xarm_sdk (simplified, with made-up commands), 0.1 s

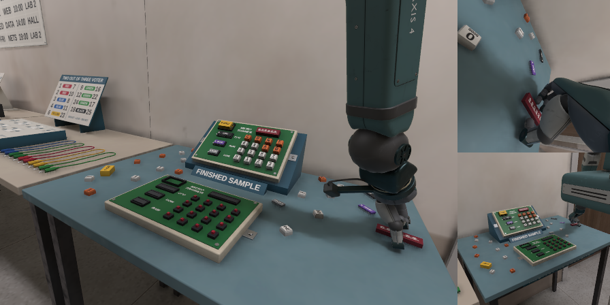R 566 -350 -1, -4 -40 -92, 99 -10 0, 21, tips 17 21 107, 17 71 107, 6 44 74. Base. Camera 63 -249 272, 82 50 -29, 53 -85 5
arm.set_servo_cartesian([566.1, -349.6, -0.9, 179.8, 23.7, 84.0])
arm.set_gripper_position(187)
arm.move_thumb(16.6, 21.3, 106.5)
arm.move_index(16.8, 71.1, 107.5)
arm.move_middle(6.1, 43.6, 74.0)
base.move(0.0, 0.0, 0.0)

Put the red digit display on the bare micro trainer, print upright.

arm.set_servo_cartesian([564.5, -349.7, 2.7, 179.8, 23.7, 84.0])
arm.set_gripper_position(149)
arm.move_thumb(17.2, 23.3, 106.5)
arm.move_index(17.4, 66.3, 107.4)
arm.move_middle(6.1, 43.8, 73.4)
